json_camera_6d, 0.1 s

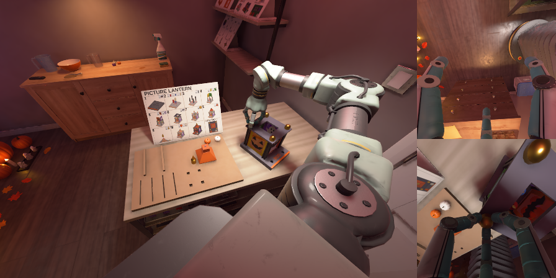R 212 -79 744, -1 70 72, 64 55 -54, 21, tips 0 -18 146, 16 10 146, -17 9 146. L -568 400 143, 0 70 72, 76 -46 45, 142, tips 0 82 147, 71 -41 147, -71 -41 147. Base. Head -40 46. Camera 659, 0 -70 -72
{"right": {"position": [0.212, -0.079, 0.744], "rotation": [0.771, -0.453, 0.448, 0.637, 0.555, -0.535], "gripper": 0.021, "thumb": [0.000, -0.018, 0.146], "index": [0.016, 0.010, 0.146], "middle": [-0.017, 0.009, 0.146]}, "left": {"position": [-0.568, 0.400, 0.143], "rotation": [-0.645, -0.548, 0.532, 0.764, -0.463, 0.449], "gripper": 0.142, "thumb": [0.000, 0.082, 0.147], "index": [0.071, -0.041, 0.147], "middle": [-0.071, -0.041, 0.147]}, "base": [0.000, 0.000, 0.000], "head": [-0.701, 0.800]}

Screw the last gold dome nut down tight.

{"right": {"position": [0.212, -0.080, 0.743], "rotation": [0.678, -0.522, 0.518, 0.735, 0.486, -0.472], "gripper": 0.005, "thumb": [0.000, -0.009, 0.142], "index": [0.005, 0.002, 0.140], "middle": [-0.006, 0.004, 0.141]}, "left": {"position": [-0.568, 0.400, 0.143], "rotation": [-0.645, -0.548, 0.532, 0.764, -0.463, 0.449], "gripper": 0.142, "thumb": [0.000, 0.082, 0.147], "index": [0.071, -0.041, 0.147], "middle": [-0.071, -0.041, 0.147]}, "base": [0.000, 0.000, 0.000], "head": [-0.700, 0.800]}
